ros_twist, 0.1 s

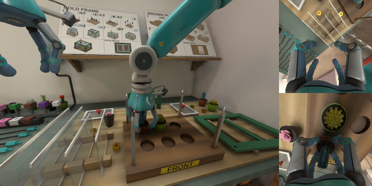R 444 -94 908, 11 -3 -99, -83 55 -11, 43, tips 0 -29 123, 29 0 123, 0 28 123, -27 0 123. L 392 140 1104, 0 0 -100, 0 -100 0, 63, tips 0 39 123, 38 0 123, 0 -38 123, -38 0 123. Base. Camera 167 -21 1109, 93 -22 -29, -23 -97 0

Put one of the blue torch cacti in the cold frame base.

right_twist: {linear: {x: 0.005, y: 0.002, z: 0.052}, angular: {x: 0.00, y: 0.00, z: 0.00}}
right_gripper: {position: 0.047}
right_thumb: {thumb_x: 0.000, thumb_y: -0.015, thumb_z: 0.000}
right_index: {index_x: 0.015, index_y: 0.000, index_z: 0.001}
right_middle: {middle_x: 0.000, middle_y: 0.015, middle_z: 0.001}
right_ring: {ring_x: -0.015, ring_y: 0.000, ring_z: 0.001}
left_twist: {linear: {x: 0.000, y: 0.000, z: 0.000}, angular: {x: 0.00, y: 0.00, z: 0.00}}
left_gripper: {position: 0.063}
left_thumb: {thumb_x: 0.000, thumb_y: 0.000, thumb_z: 0.000}
left_index: {index_x: 0.000, index_y: 0.000, index_z: 0.000}
left_middle: {middle_x: 0.000, middle_y: 0.000, middle_z: 0.000}
left_ring: {ring_x: 0.000, ring_y: 0.000, ring_z: 0.000}
cmd_vel: {linear: {x: 0.000, y: 0.000}, angular: {z: 0.00}}
